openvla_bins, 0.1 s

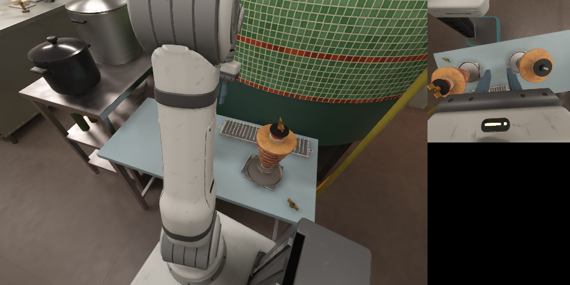R 5 -145 652, -15 79 59, -91 -35 24, 36. Base. Head -61 50. Camera 1587, 0 -64 -77

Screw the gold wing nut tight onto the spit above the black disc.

146 141 124 135 124 122 83 128 128 128 128 128
